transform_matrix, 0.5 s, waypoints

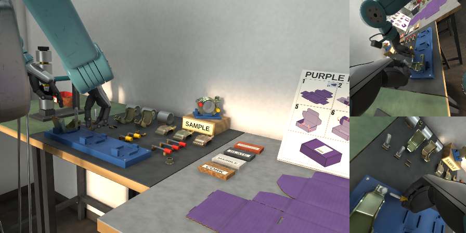R 399 -2 48, -47 0 -88, 85 -27 -45, 2, tips 14 40 123, 22 63 126, 4 53 124. L 340 167 100, 0 0 -100, -63 77 0, 0, tips 33 -78 95, 29 -110 122, 5 -40 64. Base. Camera -207 -750 335, 80 55 -25, 58 -82 6
right matrix: 0.234 0.852 -0.468 0.399 0.964 -0.266 -0.002 -0.002 -0.126 -0.451 -0.883 0.048; gripper: 0.002; thumb: 0.014 0.040 0.123; index: 0.022 0.063 0.126; middle: 0.004 0.053 0.124
left matrix: -0.775 -0.632 0.002 0.340 -0.632 0.775 -0.005 0.167 0.002 -0.005 -1.000 0.100; gripper: 0.000; thumb: 0.033 -0.078 0.095; index: 0.029 -0.110 0.122; middle: 0.005 -0.040 0.064
base: 0.000 0.000 0.000

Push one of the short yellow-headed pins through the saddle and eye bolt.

right matrix: 0.313 0.826 -0.468 0.395 0.938 -0.346 0.017 0.005 -0.148 -0.445 -0.883 0.052; gripper: 0.000; thumb: 0.015 0.047 0.121; index: 0.021 0.057 0.125; middle: 0.004 0.052 0.123
left matrix: -0.947 -0.322 -0.001 0.358 -0.322 0.947 0.004 0.142 0.000 0.004 -1.000 0.068; thumb: 0.033 -0.079 0.094
base: -0.001 0.000 0.000
